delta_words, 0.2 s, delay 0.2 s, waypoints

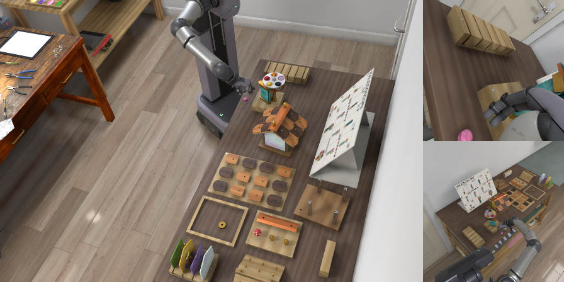R -38 1475 1493, 0 100 0, 99 0 11, 28, tips 12 19 105, 20 60 106, 5 60 105, -8 34 55. Base. Camera 1527, -10 77 63, 99 13 0

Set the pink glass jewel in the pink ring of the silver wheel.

R down 7 ccw 1 open 1t500500500i500500500m500501500r500500500 B500500500
